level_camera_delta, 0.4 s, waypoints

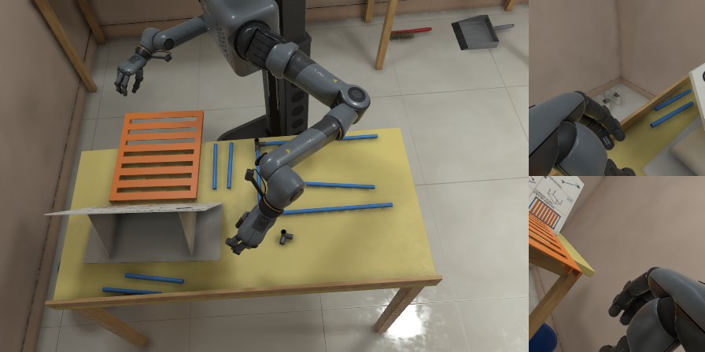R -596 1266 1134, -34 82 -46, -49 -58 -65, 35, tips 16 21 123, 26 72 124, 6 72 124, -13 40 67. L -145 1102 466, -48 85 21, 34 -4 94, 33, tips 17 -22 123, 26 -71 124, 6 -71 124, -13 -40 67. Base. Camera 2051, -5 86 50, 100 6 0

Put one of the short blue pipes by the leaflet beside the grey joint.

R500500500500500500499t500500500i500500500m500501500r500500500 L485487540535469522502t500501500i500499500m500500500r500500500 B500500500
